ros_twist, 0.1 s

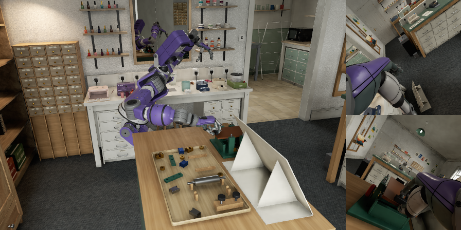R 451 -533 972, 49 17 -86, 84 19 51, 11, tips 14 34 124, 24 59 125, 5 60 126, -10 38 59. L 402 380 1205, 0 0 -100, -94 -34 0, 96, tips 15 12 123, 21 -106 124, 4 -106 125, -13 -107 122. Base. Camera 374 -1795 1580, -11 92 -37, 99 11 -2

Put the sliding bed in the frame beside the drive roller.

right_twist: {linear: {x: 0.000, y: 0.006, z: -0.065}, angular: {x: 0.12, y: 0.07, z: 0.00}}
right_gripper: {position: 0.000}
right_thumb: {thumb_x: 0.000, thumb_y: 0.000, thumb_z: 0.000}
right_index: {index_x: 0.000, index_y: 0.000, index_z: 0.000}
right_middle: {middle_x: 0.000, middle_y: 0.000, middle_z: 0.000}
right_ring: {ring_x: 0.000, ring_y: 0.000, ring_z: 0.000}
left_twist: {linear: {x: 0.000, y: 0.000, z: 0.000}, angular: {x: 0.00, y: 0.00, z: 0.00}}
left_gripper: {position: 0.096}
left_thumb: {thumb_x: 0.000, thumb_y: 0.000, thumb_z: 0.000}
left_index: {index_x: 0.000, index_y: 0.000, index_z: 0.000}
left_middle: {middle_x: 0.000, middle_y: 0.000, middle_z: 0.000}
left_ring: {ring_x: 0.000, ring_y: 0.000, ring_z: 0.000}
cmd_vel: {linear: {x: 0.000, y: 0.000}, angular: {z: 0.00}}
